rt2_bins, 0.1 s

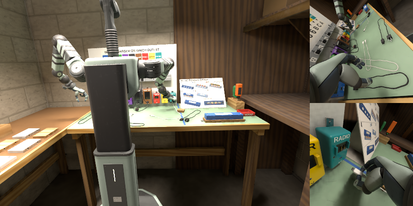R 588 -358 56, 47 2 -88, 5 -100 0, 1, tips 14 28 90, 16 47 91, 6 38 53, -9 36 47. L 334 381 175, 0 0 -100, -42 91 0, 38, tips 13 -14 104, 20 -65 105, 6 -65 105, -8 -34 55. Base. Camera -859 -273 447, 97 6 -25, 4 -100 -5

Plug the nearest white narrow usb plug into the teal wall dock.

0 136 127 128 129 128 127 254 128 128 128 128 128 128 128 128 128 128 128 128 128 128 128 128 128 128 133 128 128 128 128 128 128 128 128 128 128 128 128 128 128 128
